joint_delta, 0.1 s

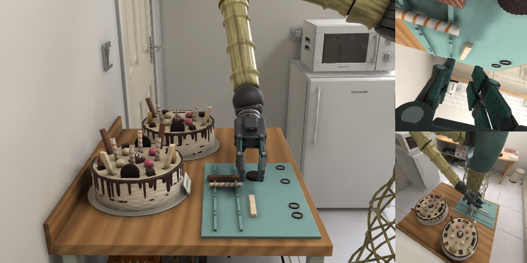R joints 116 35 30 124 110 -20 -20, 637 -12 78, 30 81 -50, -94 34 0, 33. Torso joints 703. Base. Camera 1002 798 512, -26 -90 -35, -96 28 -2

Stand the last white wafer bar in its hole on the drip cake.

R479484500485507485491491 B500500500
